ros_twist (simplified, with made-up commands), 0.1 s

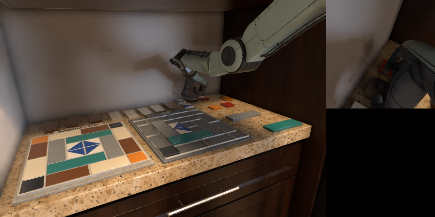R 837 -180 29, 34 0 -94, 0 -100 0, 31, tips 21 21 131, 22 91 132, 8 53 89, -13 48 80. Base. Camera -50 501 341, 82 -47 -32, -50 -86 -3

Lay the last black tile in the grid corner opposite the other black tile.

twist: {linear: {x: 0.003, y: -0.006, z: -0.002}, angular: {x: -0.01, y: 0.02, z: -0.02}}
gripper: {position: 0.031}
thumb: {thumb_x: 0.000, thumb_y: 0.000, thumb_z: 0.000}
index: {index_x: 0.000, index_y: 0.000, index_z: 0.000}
middle: {middle_x: 0.000, middle_y: 0.000, middle_z: 0.000}
ring: {ring_x: 0.000, ring_y: 0.000, ring_z: 0.000}
cmd_vel: {linear: {x: 0.000, y: 0.000}, angular: {z: 0.00}}
